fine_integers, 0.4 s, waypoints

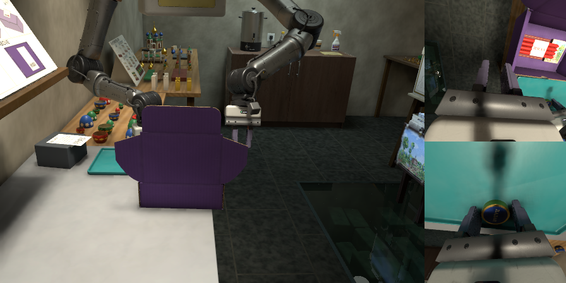R 295 -187 838, 0 0 -100, 8 -100 0, 60. L 561 33 959, 33 -11 -94, -32 -95 0, 26. Base. Camera 1389 -351 1340, -87 31 -38, 32 95 4
29475,-18708,83774,31382,1235,-8,6042,56078,3258,95946,30001,-4868,5303,2605,0,0,0

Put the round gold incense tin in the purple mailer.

29483,-18718,83722,31385,1236,8,5403,56086,3238,95975,30009,-4871,5277,2604,-1,1,3
